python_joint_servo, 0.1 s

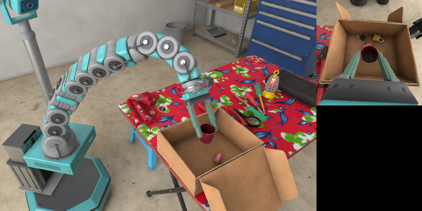R joints -26 12 11 8 -53 29 -128, 745 -112 828, 42 -51 -75, -78 -63 0, 51. Torso joints 204. Camera 701 -690 1372, -16 77 -62, 98 20 0
arm.servo_j([-0.459, 0.206, 0.196, 0.133, -0.927, 0.499, -2.241])
arm.gripper.move(0.051)
torso.move(0.204)

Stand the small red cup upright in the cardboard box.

arm.servo_j([-0.447, 0.195, 0.203, 0.169, -0.944, 0.475, -2.163])
arm.gripper.move(0.046)
